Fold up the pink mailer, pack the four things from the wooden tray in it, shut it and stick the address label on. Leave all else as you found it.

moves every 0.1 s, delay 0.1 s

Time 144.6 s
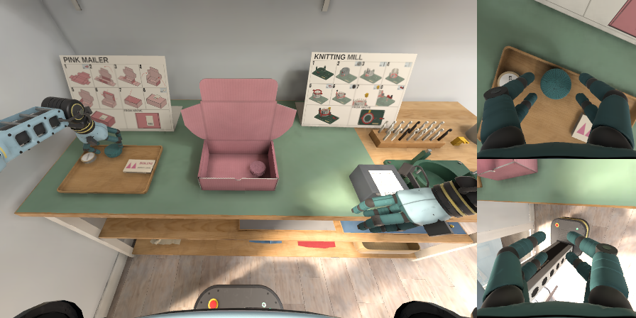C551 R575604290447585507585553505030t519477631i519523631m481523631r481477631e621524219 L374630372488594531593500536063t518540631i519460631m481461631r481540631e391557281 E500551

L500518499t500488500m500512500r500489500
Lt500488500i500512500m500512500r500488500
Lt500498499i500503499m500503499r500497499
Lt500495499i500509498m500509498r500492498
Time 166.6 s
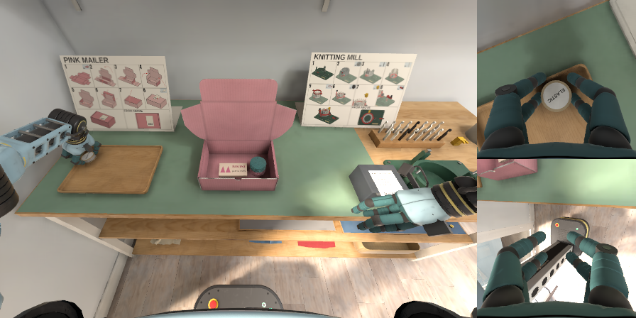C551 R575604290447585507585553505030t519477631i519523631m481523631r481477631e621524219 L351632365455587521541500591030t519523631i519477631m481472632r481528633e392559282 E500551

L541465490500519500500r500485496
L559476487500527500500m500518495r500484496
L570483485500533499500r500483495
L576488485499536499500m500519494r500483495
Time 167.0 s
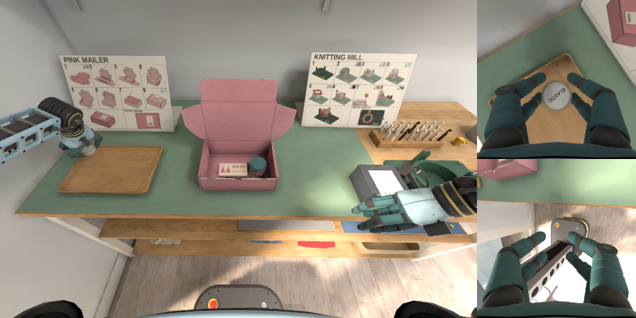C551 R575604290447585507585553505030t519477631i519523631m481523631r481477631e621524219 L365621363460586531561500579030t519523631i519477631m481473632r481528632e382553271 E500551

L578489484499537499500m500520494r500482494e487493478
L579489484499537499500r500481494e492495484
L579489484500537499500m500521493r500480494e494496489
L579489484500537499500r500479494e496497494
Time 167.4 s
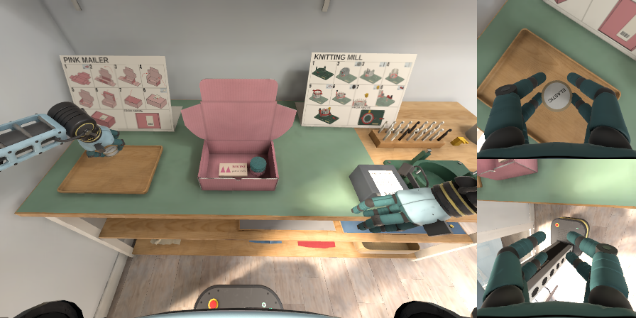C551 R575604290447585507585553505030t519477631i519523631m481523631r481477631e621524219 L392617358476586544589501546030t519523631i519477631m481473632r481528632e379551264 E500551

L579490485499538499500m500522492r500478493e499497499
L579489485499538499500m500522492r500477493e502497504
L579489486499538499500m500523492r500476492e505496509
L579489487500538499500e508496516
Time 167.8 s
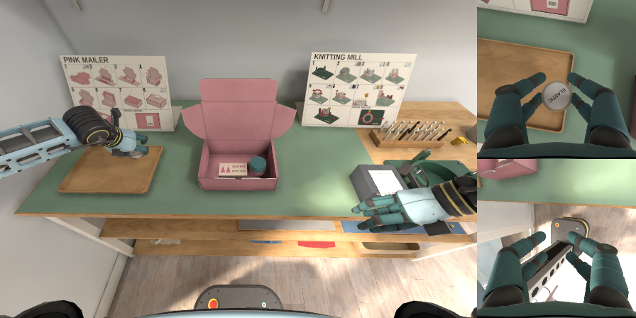C551 R575604290447585507585553505030t519477631i519523631m481523631r481477631e621524219 L419613354497587550600501503030t519523631i519477631m481473632r481528632e379550265 E500551

L579490488500538499500m500524492r500475492e512497522
L579491491500537499500m500525491r500474491e516495527
L579492493500537499500r500473491
L579494496500538499500m500526491
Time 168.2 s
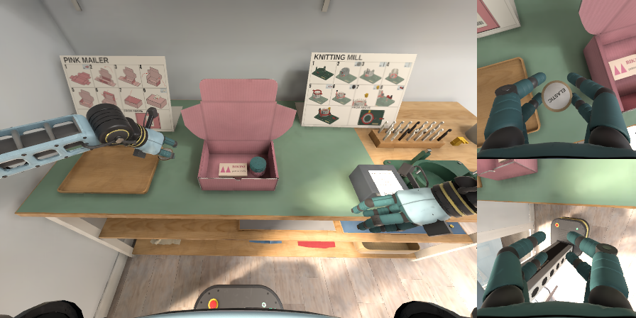C551 R575604290447585507585553505030t519477631i519523631m481523631r481477631e620524219 L447610351519587546592501461030t519523631i519477631m481473632r481528632e384548274 E500551

L580496498500538499500r500472490
L580499501500538499500m500527490r500471490
L579501504500537499500r500470489
L572507504500534499500m500528490
